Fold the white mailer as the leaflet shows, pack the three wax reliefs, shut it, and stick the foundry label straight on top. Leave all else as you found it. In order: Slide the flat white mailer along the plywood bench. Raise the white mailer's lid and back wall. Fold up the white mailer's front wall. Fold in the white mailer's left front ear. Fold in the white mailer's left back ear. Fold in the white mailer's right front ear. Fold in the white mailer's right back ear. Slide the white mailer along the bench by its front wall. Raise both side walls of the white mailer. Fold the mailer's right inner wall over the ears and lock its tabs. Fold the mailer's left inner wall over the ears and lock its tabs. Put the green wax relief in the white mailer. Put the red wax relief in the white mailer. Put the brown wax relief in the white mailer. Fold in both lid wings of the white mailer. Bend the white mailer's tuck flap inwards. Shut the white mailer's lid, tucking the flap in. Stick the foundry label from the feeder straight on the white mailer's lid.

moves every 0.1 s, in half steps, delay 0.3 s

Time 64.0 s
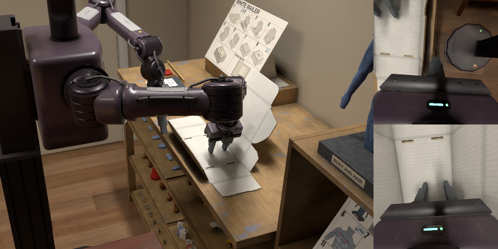C529 R528708584487592536594500535040e521617491 L483700600518592466407505464000e421612674

hold
L501498498
L504498501
L521494512
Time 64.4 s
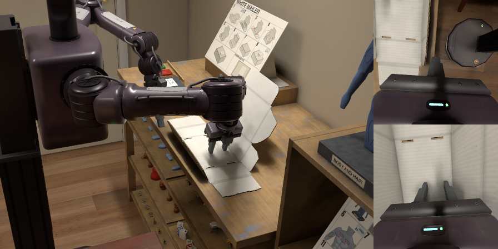C529 R528708584487593536594500535040e521617491 L481700610518592466407505464000e411614676

L541490521500502500500
L555486519
L559486512
L560490498e556482486
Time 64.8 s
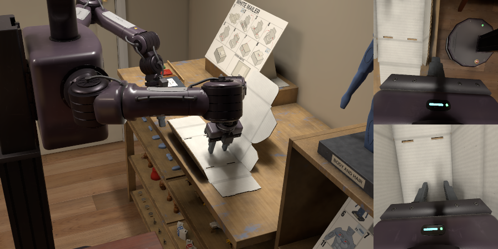C529 R528708584487592536594500535040e521617491 L483700612518593467407505464000e412614675

L561494483
L556502469
L549508458
L534512451501500498500
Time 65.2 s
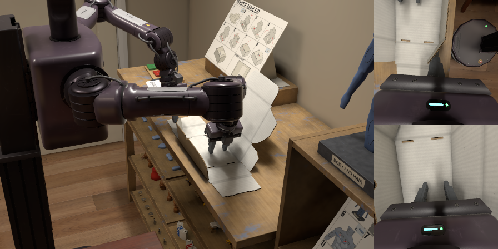C529 R528708584487593536594500535040e521617491 L495697614517593466406504465000e422611674

L520516448
L506518447
L496516450
L489514460e524502485
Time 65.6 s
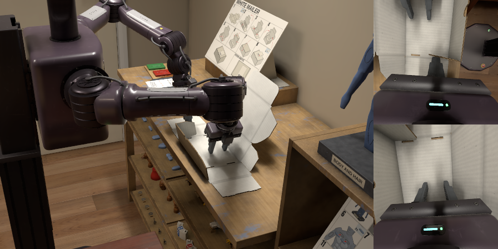C529 R528708584487592536594500535040e521617491 L506699606517593466406505465000e435610669

L487510472
L489506483
L495500496
L508492524
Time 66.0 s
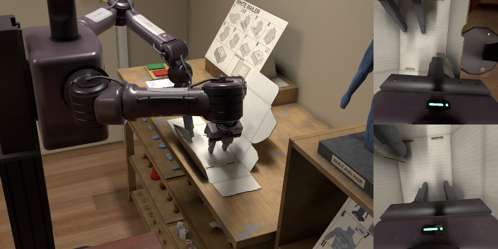C529 R528708584487592536594500535040e521617491 L506702596517593467406505465000e442612666

L516482550
L505476563
L491478567500498500500
L494494583501480498500
